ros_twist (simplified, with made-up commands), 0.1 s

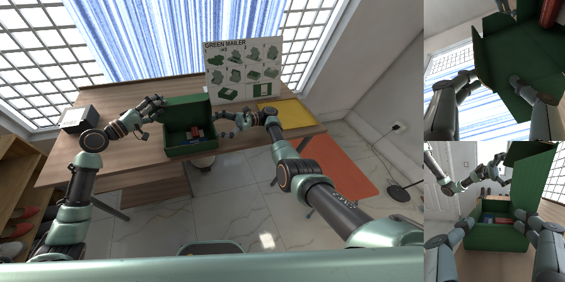R 577 -39 857, -20 98 -1, 97 20 12, 70, tips 0 -44 145, 12 43 147, -12 43 146. L 586 170 963, 72 -69 -4, 24 30 -92, 50, tips 0 36 146, 12 -31 147, -12 -31 147. Base. Head -2 52. Camera 122 -2 1337, 62 -2 -79, -3 -100 0

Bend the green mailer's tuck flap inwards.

right_twist: {linear: {x: 0.000, y: 0.000, z: 0.000}, angular: {x: 0.00, y: 0.00, z: 0.00}}
right_gripper: {position: 0.074}
right_thumb: {thumb_x: 0.000, thumb_y: 0.000, thumb_z: 0.000}
right_index: {index_x: 0.000, index_y: 0.000, index_z: 0.000}
right_middle: {middle_x: 0.000, middle_y: 0.000, middle_z: 0.000}
left_twist: {linear: {x: 0.033, y: 0.003, z: 0.046}, angular: {x: -0.73, y: 0.74, z: -0.60}}
left_gripper: {position: 0.049}
left_thumb: {thumb_x: 0.000, thumb_y: 0.000, thumb_z: 0.000}
left_index: {index_x: 0.000, index_y: 0.000, index_z: 0.000}
left_middle: {middle_x: 0.000, middle_y: 0.000, middle_z: 0.000}
cmd_vel: {linear: {x: 0.000, y: 0.000}, angular: {z: 0.00}}
head: {pan: 0.00, tilt: 0.00}
